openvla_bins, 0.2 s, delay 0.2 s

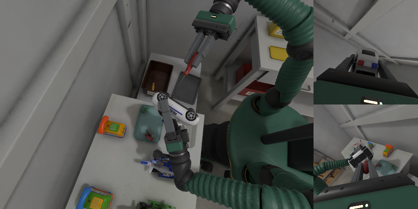R 111 -135 442, -49 86 17, -68 -50 54, 19. L 31 -6 459, -24 -97 -3, -21 8 -98, 79. Base. Camera 734, 5 -39 -92

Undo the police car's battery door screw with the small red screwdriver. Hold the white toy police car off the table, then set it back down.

126 132 129 127 129 128 1 128 128 128 128 128 128 160 128 128 128
